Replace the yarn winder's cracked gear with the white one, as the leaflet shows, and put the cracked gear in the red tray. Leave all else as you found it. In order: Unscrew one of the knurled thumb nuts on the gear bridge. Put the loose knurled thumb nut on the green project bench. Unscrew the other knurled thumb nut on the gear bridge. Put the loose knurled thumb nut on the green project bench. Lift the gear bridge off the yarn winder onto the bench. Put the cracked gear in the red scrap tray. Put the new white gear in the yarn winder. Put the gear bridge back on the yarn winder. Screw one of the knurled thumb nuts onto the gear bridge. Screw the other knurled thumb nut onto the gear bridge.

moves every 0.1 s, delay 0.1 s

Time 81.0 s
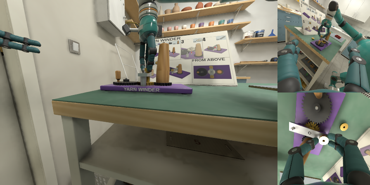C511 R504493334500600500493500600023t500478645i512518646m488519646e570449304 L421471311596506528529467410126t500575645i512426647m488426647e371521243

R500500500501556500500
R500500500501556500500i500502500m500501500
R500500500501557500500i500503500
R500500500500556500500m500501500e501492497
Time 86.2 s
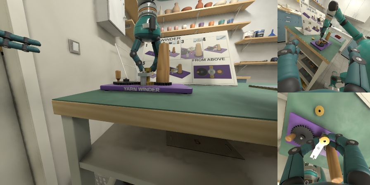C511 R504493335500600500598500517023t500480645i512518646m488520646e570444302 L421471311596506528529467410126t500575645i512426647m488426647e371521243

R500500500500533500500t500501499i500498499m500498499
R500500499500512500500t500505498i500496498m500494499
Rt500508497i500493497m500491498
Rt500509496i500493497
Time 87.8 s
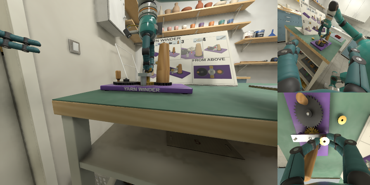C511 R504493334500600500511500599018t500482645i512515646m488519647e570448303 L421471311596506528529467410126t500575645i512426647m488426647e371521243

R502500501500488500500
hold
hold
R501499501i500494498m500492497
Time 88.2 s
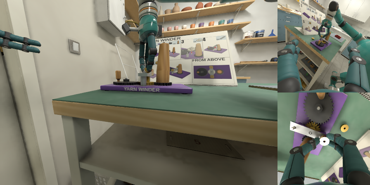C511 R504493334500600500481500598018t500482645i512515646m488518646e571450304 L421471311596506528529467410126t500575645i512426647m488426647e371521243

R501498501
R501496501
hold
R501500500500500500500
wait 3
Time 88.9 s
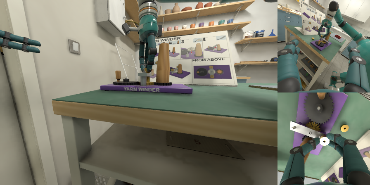C511 R504493334500600500480500598019t500481645i512516646m488519647e571450304 L421471311596506528529467410126t500575645i512426647m488426647e371521243

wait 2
R501500501t500505498i500497499m500495499
Rt500501500i500499500m500499500
Rt500499500i500501500m500501500
Rt500498500i500503500m500503500
Rt500498500
hold
Ri500501500m500500499
Ri500501500m500499500
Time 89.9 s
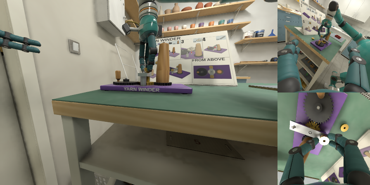C511 R505493334500600500481500598024t500479645i512518646m488522647e571450304 L421471311596506528529467410126t500575645i512426647m488426647e371521243

R500500500500511500500
R500500500501533500500
R499499500501550500500
R499499500500555500500i500502500
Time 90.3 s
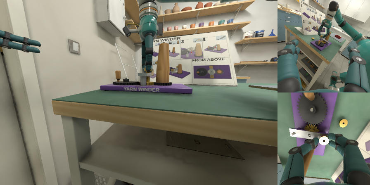C511 R505493334500600500512500599024t500479645i512519646m488521647e571449304 L421471311596506528529467410126t500575645i512426647m488426647e371521243

R499500500500556500500t500499500m500501500
R499501501501556500500e500493498
R499500501501556500500i500501500
R500500501501556500500
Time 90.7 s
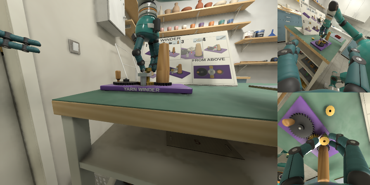C511 R504493334500600500582500557026t500478645i512521646m488521647e570447303 L421471311596506528529467410126t500575645i512426647m488426647e371521243

R500500501501556500500t500505500i500495500m500495500e501492497
R500500501501556500500i500495500
R500499501500546500500t500505500i500495500m500495500
R500500500500524501500t500502499i500499499m500498499
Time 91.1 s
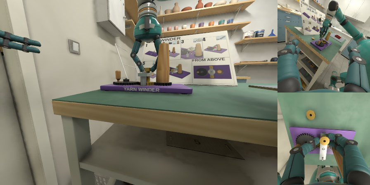C511 R504493335501600500598499479020t500481646i512518647m488519647e570444302 L421471311596506528529467410126t500575645i512426647m488426647e371521243

Rt500505498i500497499m500495498
Rt500509496i500493497m500492497
Rt500510496m500492497
R500500500500489500500t500510496i500492497m500491497
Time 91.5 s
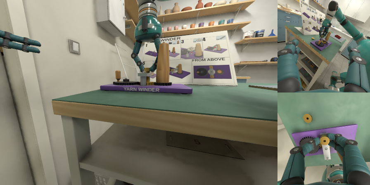C511 R504493335500600500594500467018t500482645i512517646m488518647e570443302 L421471311596506528529467410126t500575645i512426647m488426647e371521243

R499499500500468500500
R499499499500451499500
R500500499499445500500e500504501
R500500499499443500500
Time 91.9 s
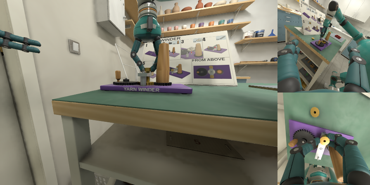C511 R504493334500600500598500519018t500483645i512517646m488518646e570445303 L421471311596506528529467410126t500575645i512426647m488426647e371521243

R500499499499444500500
R501499499500443500500
R501500500500444500500
R501500500499444500500
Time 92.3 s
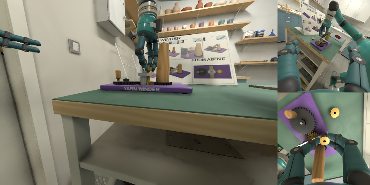C511 R504492334500600500543500591018t500482645i512517646m488518646e571448303 L421471311596506528529467410126t500575645i512426647m488426647e371521243

R501500500499444500500
R501501500499453500500e499502501
R500500500500476500500
hold
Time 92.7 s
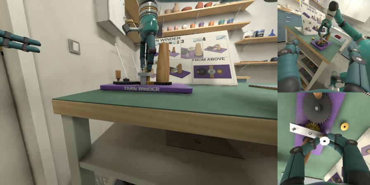C511 R505492334500600499483501598018t500482645i512517646m488518646e571450304 L421471311596506528529467410126t500575645i512426647m488426647e371521243

hold
hold
R500499500
R500497500
R500497500
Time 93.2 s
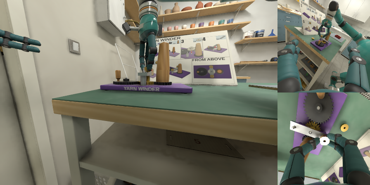C511 R505492334500600500481500598018t500482645i512517646m488518646e571449304 L421471311596506528529467410126t500575645i512426647m488426647e371521243

R500498500
hold
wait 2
R500495500
R500489501
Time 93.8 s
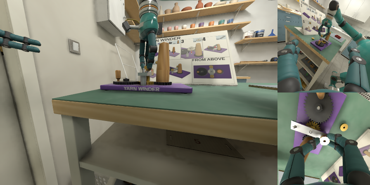C511 R505491334500600500481500598018t500482645i512517646m488518646e571449304 L421471311596506528529467410126t500575645i512426647m488426647e371521243

R502484505e497486497
R504485511500502499500e496484496
R507499523500506500500e496494499
R510517533500510500500e495507503
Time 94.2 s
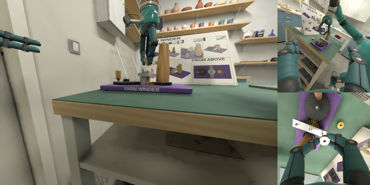C511 R505486336500600500482500598018t500482645i512517646m488518646e569444303 L421471311596506528529467410126t500575645i512426647m488426647e371521243

R513527540500513500500
R513529539501512500500
R509530528501508500500
R506527517501504500500
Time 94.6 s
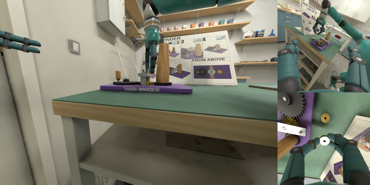C511 R510495352500600499499501600018t500482645i512517646m488518646e566449304 L421471311596507528529467410126t500575645i512426647m488426647e371521243

R502522507
R501516502
R500509500
R500504500
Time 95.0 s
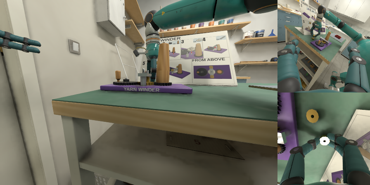C511 R512506356500600500502500600018t500482645i512517646m488518646e566455306 L421471311596506528529467410126t500575645i512426647m488426647e371521243

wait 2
R500500500
hold
Rt500507498i500495499m500494498
Rt500502499i500498499m500498499
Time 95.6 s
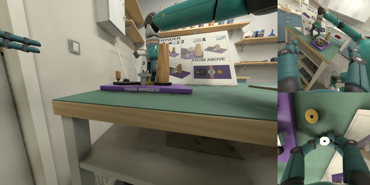C511 R512506356500600500502500600018t500482645i512517646m488518646e566455306 L421471311596506528529467410126t500575645i512426647m488426647e371521243

Rt500499500i500501500m500501500
Rt500498500i500502500m500502500
R500499500t500497500i500503500m500503500
R500491500t500496500i500504500m500504500
R499481497500501500500t500488500i500512500m500512500
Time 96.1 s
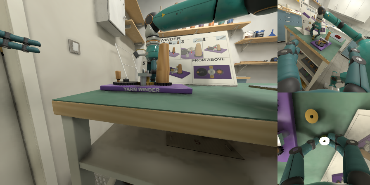C511 R512506356500600500502500600023t500480645i512519646m488520646e566455306 L421471311596506528529467410126t500575645i512426647m488426647e371521243

R497472489500503500500t500481500i500520500m500519500
R494467479500504500500t500475500i500525500m500525500
R491467470500506500500t500473500i500528500m500527500
R489468464500507500500t500476500i500528500m500528500
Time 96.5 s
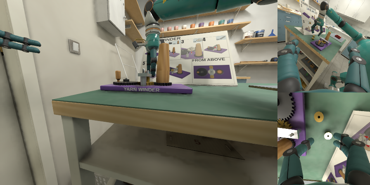C511 R511495352500600500506500600060t500461646i512537646m488538647e567449304 L421471311596506528529467410126t500575645i512426647m488426647e371521243

R488470462500507500500t500479500i500522500m500522500
R489471462499507500500t500485500e502479493
R489471463499508500500m500505499
R490474465499508500500i500502500e499477491
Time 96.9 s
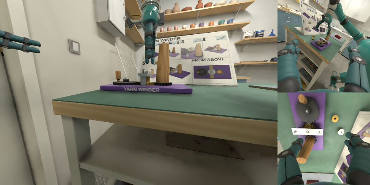C511 R506482336500600501516499599117t500433646i512567647m488568647e569441301 L421471311596506528528467410126t500575645i512426647m488426647e371521243

R492492474499505500500t500500499e501482492
R495510485t500501500e503494497
R498519494500501500500
R500519499
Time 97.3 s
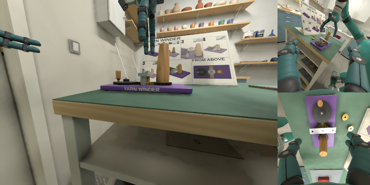C511 R502478324500600500524500597121t500430645i512569647m488568646e570434299 L421471311596506528528467410126t500575645i512426647m488426647e371521243

R500513500
R500506500
R500502500
hold
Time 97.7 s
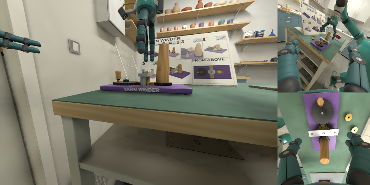C511 R502484324500600500525500597121t500430646i512569647m488568646e571437299 L421471311596506528529467410126t500575645i512426647m488426647e371521243

hold
hold
R500512500
R500523500500499500500
R501525500
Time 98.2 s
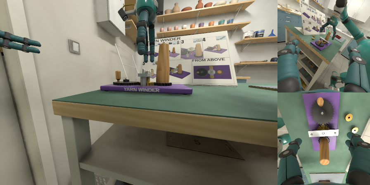C511 R502486324500600500525500597121t500430646i512569647m488568646e571438300 L421471311596506528529467410126t500575645i512426647m488426647e371521243

R500520500
R500516500
R500514500t500504500i500496500m500495500
R500508500t500512500i500488500m500488500
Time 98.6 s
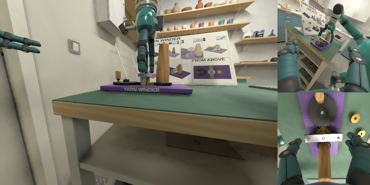C511 R502496324500600500524500597121t500431646i512569647m488568646e573443301 L421471311596506528529467410126t500575645i512426647m488426647e371521243

Rm500489500
Rt500500501i500501500m500499500
Rt500503501i500500501m500498501
Rt500508502i500496502m500495502
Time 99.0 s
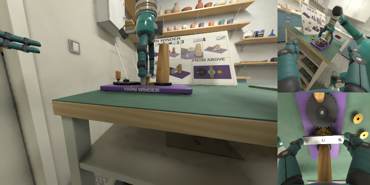C511 R502497324500600500524500597109t500436646i512563647m488562646e573444302 L421471311596506528529467410126t500575645i512426647m488426647e371521243

Ri500494502m500494502
Rt500510501i500492501m500491501
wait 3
R500493500
R500487500
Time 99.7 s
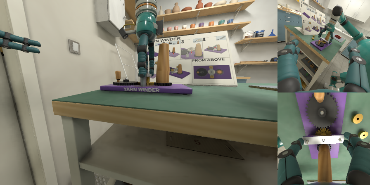C511 R502497324500600500524500597105t500438646i512561647m488560647e573444302 L421471311596506528529467410126t500575645i512426647m488426647e371521243

R500483500
R500482501500501500500
R500480507500505500500e497488496
R501481514500511500500
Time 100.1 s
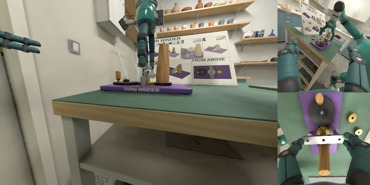C511 R502490325500600500525500597105t500438646i512561647m488560647e572441301 L421471311596506528529467410126t500575645i512426647m488426647e371521243

R501487522500521500500
R502495528500530500500
R502499531500535500500
R503499534501536500500
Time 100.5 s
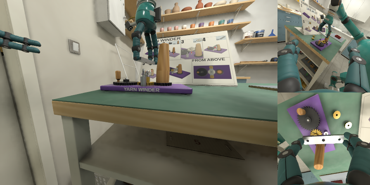C511 R503485335500600500557501582105t500438646i512561647m488560647e569438300 L421471311596506528529467410126t500575645i512426647m488426647e371521243

R502500535501535499500
R502500534501534500500
R502505528501529500500
R502510522501523500500
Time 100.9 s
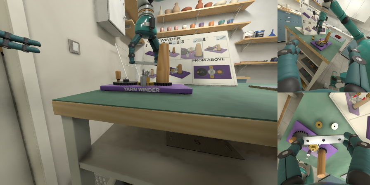C511 R504485349500600500590500543105t500438646i512561647m488560647e561439302 L421471311596506528529467410126t500575645i512426647m488426647e371521243

R501515513501513500500
R500516505501504500500
R500511500e502500500
Re501497499
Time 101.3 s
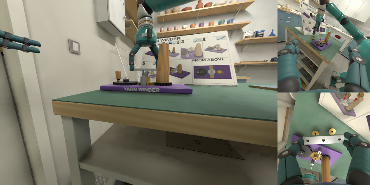C511 R504492354500600500596500527105t500438646i512561647m488560647e558442303 L421471311596507528529467410126t500575645i512426647m488426647e371521243

R500499500
hold
R500501500
R500509499500496500500
R500517498500492500500
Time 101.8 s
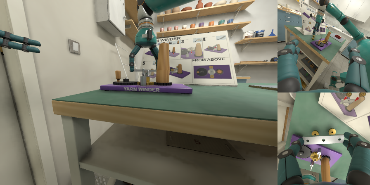C511 R504492354500600500596500528105t500438646i512561647m488560647e558441303 L421471311596506528529467410126t500575645i512426647m488426647e371521243

R500519499500491500500
R500516499500493500500
R500513499
R500512499
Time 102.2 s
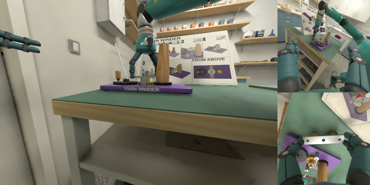C511 R504499354500600500592500538105t500438646i512561647m488560647e560445304 L421471311596506528529467410126t500575645i512426647m488426647e371521243

R500507500
hold
hold
R500500500t500507501i500495500m500494501
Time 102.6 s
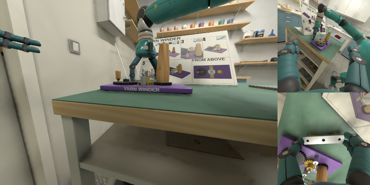C511 R504503354500600500592500539105t500438646i512561647m488560647e560447305 L421471311596506528529467410126t500575645i512426647m488426647e371521243

Rt500502500i500498500m500498500
Rt500499500i500501500m500501500
R500498500t500498500i500502500m500502500
R500491500t500497500i500504500m500503500
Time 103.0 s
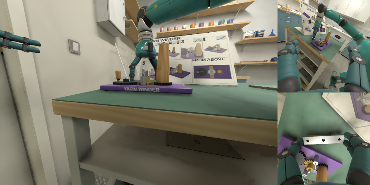C511 R504503354500600500592500539108t500436646i512562647m488561647e560447305 L421471311596506528529467410126t500575645i512426647m488426647e371521243

R500482499500499500500t500502500i500497500m500495500
R500475495500497500500t500502500i500489500m500488500
R500472490499494500500m500488500
R499478488499484500500i500490500m500488500
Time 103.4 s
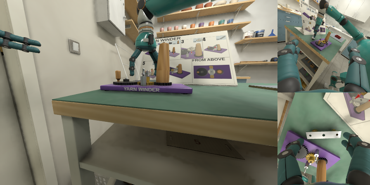C511 R504495352500600500591500542102t500437646i512556647m488555647e560444304 L421471311596506528529467410126t500575645i512426647m488426647e371521243

R499485488500472500500t500499500i500489500m500488500
R499488485500466500500i500489500m500488500
R499486482499466500500i500489500m500488500
R499485480499466500500i500489500m500488500
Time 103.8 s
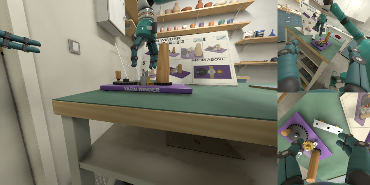C511 R504488346500600500567500574089t500436646i512544647m488541647e563440302 L421471311596506528529467410126t500575645i512426647m488426647e371521243

R499485480499466499500i500488500m500488500
R499484480500466500500i500488500m500488500e506491496
R499484480499466500500i500487500m500489500
R498485480499466500500i500489500m500495500
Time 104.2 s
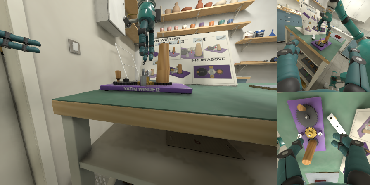C511 R503480336500600500515500599074t500436646i512528647m488525647e567437300 L421471311596506528528467410126t500575645i512426647m488426647e371521243

R498486481499466500500i500494500m500495500
R499488482499466500500t500512500i500498499m500498500
R499491484499467500500t500517500i500497498m500495499
R499497484500470500500i500498500m500499500
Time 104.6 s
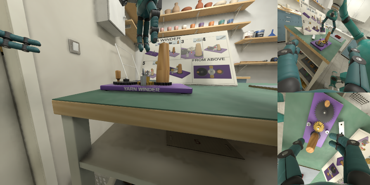C511 R503475329500600500471500596062t500442646i512522647m488521647e568436300 L421471311596506528528467410126t500575645i512426647m488426647e371521243

R499504485500475500500t500515499
R500516489499485500500t500513500e507506501
R500525494t500512500
R500526498t500512500
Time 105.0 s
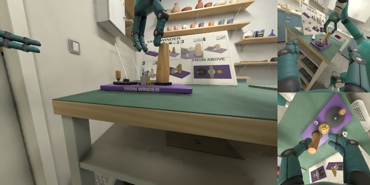C511 R502479324500600500444500583043t500460646i512520647m488520647e570438300 L421471311596506528529467410126t500575645i512426647m488426647e371521243

R500521500t500512500
R500512500t500512500
R500506500t500502499i500498499m500498499
R500502500t500504498i500495498m500496498
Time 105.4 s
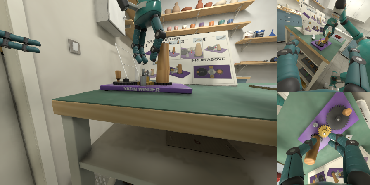C511 R502487323500600500444500583028t500474646i512520647m488520646e572442301 L421471311596506528529467410126t500575645i512426647m488426647e371521243

R500501500t500502500i500499500m500499500
Rt500506500i500498500m500498500
Rt500508498i500497499m500496499
R500502500t500502501i500502501m500502501
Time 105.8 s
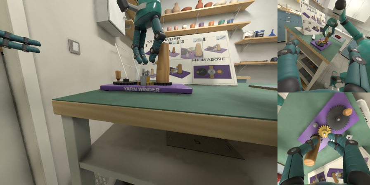C511 R502487323500600500444500583022t500478645i512518646m488518646e572442301 L421471311596506528529467410126t500575645i512426647m488426647e371521243

R500511500t500499501i500504501m500504501
R500520500i500504501
R500522500
R500519500
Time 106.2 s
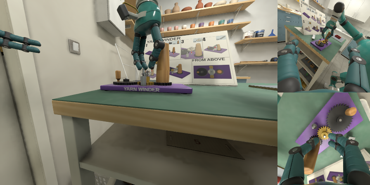C511 R502493323500600499444500583024t500479645i512520647m488520646e573444302 L421471311596506528529467410126t500575645i512426647m488426647e371521243

R500517500
R500514500t500504500i500495500m500496500
R500508500t500505500m500495500
R500503500t500505500i500495500m500495500
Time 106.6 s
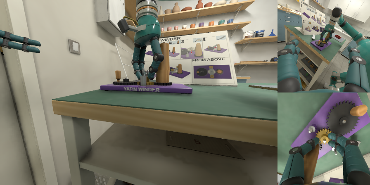C511 R502499323500600500444500583019t500482645i512517647m488518647e573449303 L421471311596506528529467410126t500575645i512426647m488426647e371521243

Rt500505500i500494500m500495500
Rt500499500i500499500m500495500
Rt500502499i500498499m500498499
Rt500506497i500495498m500497498
Rt500511496i500493497m500495497
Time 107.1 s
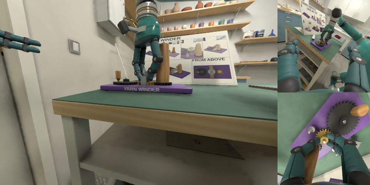C511 R502499324500600500444500583015t500483646i512515647m488515647e573449303 L421471311596506528529467410126t500575645i512426647m488426647e371521243

Ri500493497m500494497
Ri500493497
hold
R500499500
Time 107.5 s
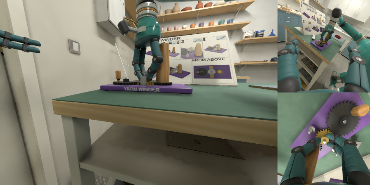C511 R502500323500600499444500583013t500485645i512515646m488515646e573449303 L421471311596506528529467410126t500575645i512426647m488426647e371521243

R500492500
R500483500
R500477500
R500475500e497484496
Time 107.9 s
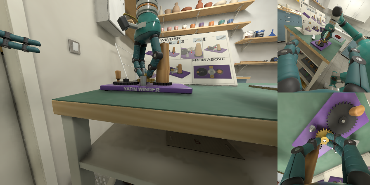C511 R502496323500600499444500583013t500485645i512515646m488515646e573447303 L421471311596506528529467410126t500575645i512426647m488426647e371521243

R500468500
R501460500
R505454499
R510452497e502469486
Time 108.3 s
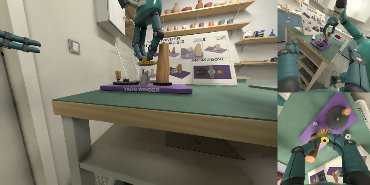C511 R503480323500600499444500583012t500485645i512515646m488515646e571438300 L421471311596506528529467410126t500575645i512426647m488426647e371521243

R523465493503508499500e518470481
R536481489506517500500e535481479
R546497486507522500500
R550503485507522500500
